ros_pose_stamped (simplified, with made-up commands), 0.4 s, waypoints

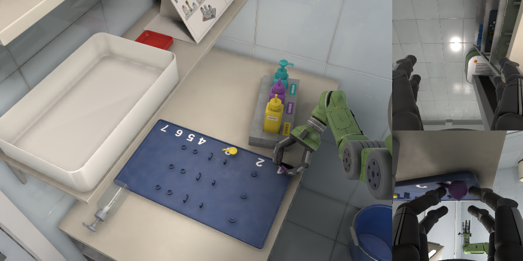R 336 -356 879, 26 78 -57, -95 30 -4, 34, tips 19 -25 147, 18 25 146, -18 25 146, -18 -25 147. L 468 359 1043, 0 0 -100, 0 -100 0, 126, tips 18 74 147, 18 -74 147, -18 -74 147, -18 74 147. Base. Camera 189 321 1873, 37 -52 -77, -86 -51 -7
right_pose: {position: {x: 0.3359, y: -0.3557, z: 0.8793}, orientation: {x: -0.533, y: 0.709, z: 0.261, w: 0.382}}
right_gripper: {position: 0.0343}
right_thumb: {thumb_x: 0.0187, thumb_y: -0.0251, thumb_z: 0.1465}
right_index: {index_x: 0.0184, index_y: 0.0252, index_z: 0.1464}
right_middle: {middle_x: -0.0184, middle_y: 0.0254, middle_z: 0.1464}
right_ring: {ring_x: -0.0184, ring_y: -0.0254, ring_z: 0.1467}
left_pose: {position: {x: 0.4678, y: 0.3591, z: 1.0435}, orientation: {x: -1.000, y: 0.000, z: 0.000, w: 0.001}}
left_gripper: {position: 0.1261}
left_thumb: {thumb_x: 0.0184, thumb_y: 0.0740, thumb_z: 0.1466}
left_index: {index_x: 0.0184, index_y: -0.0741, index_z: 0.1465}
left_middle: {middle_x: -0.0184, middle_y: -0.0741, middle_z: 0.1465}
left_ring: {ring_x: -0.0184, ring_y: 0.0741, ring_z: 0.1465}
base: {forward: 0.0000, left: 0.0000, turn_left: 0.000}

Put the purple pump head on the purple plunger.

right_pose: {position: {x: 0.3359, y: -0.3556, z: 0.8795}, orientation: {x: -0.533, y: 0.709, z: 0.261, w: 0.382}}
right_gripper: {position: 0.0251}
right_thumb: {thumb_x: 0.0187, thumb_y: -0.0181, thumb_z: 0.1458}
right_index: {index_x: 0.0184, index_y: 0.0209, index_z: 0.1460}
right_middle: {middle_x: -0.0184, middle_y: 0.0173, middle_z: 0.1456}
right_ring: {ring_x: -0.0184, ring_y: -0.0167, ring_z: 0.1459}
left_pose: {position: {x: 0.4679, y: 0.3592, z: 1.0435}, orientation: {x: -1.000, y: 0.000, z: 0.000, w: 0.000}}
base: {forward: 0.0000, left: 0.0001, turn_left: 0.000}
